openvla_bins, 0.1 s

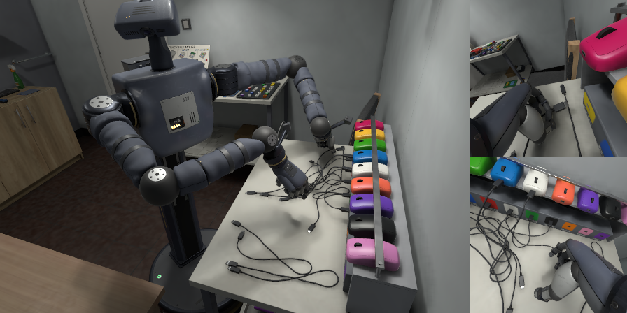R 182 108 924, 2 62 79, 82 44 -37, 50, tips 15 2 124, 15 91 125, 6 43 74, -10 40 66, -21 39 59. L 421 -23 1230, 44 77 46, -8 55 -83, 0, tips 19 -39 106, 19 -52 108, 6 -43 66, -10 -40 59, -21 -40 54. Base. Camera 672, -8 -86 -51

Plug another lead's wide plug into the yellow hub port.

128 128 128 128 128 128 133 128 128 128 128 128 128 128 128 128 128 128 128 128 128 128 129 127 126 129 137 134 0 128 128 128 128 128 128 128 128 128 128 128 128 128 128 128 128 128 128
